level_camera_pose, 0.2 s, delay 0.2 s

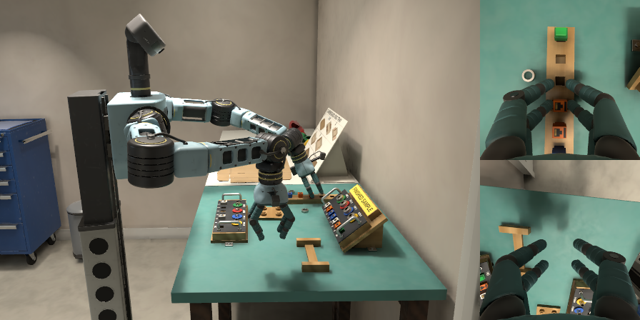R 67 450 964, 0 100 0, -100 0 -8, 38, tips 18 -27 131, 19 27 131, -19 26 131, -19 -26 131. L 269 518 1456, 42 91 0, -1 0 -100, 16, tips 19 16 131, 19 -16 131, -19 -18 131, -19 19 131. Base. Camera 561, -1 26 97, 100 3 0
R517612491500600500400500492038t500500500i500500500m500500500r500500500 L567630614542591500499500400016t500500500i500500500m500500500r500500500 B500500500

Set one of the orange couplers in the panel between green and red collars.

Ri500501500 L567629614542591500499500400000t500492496i500515494m500515494r500485494
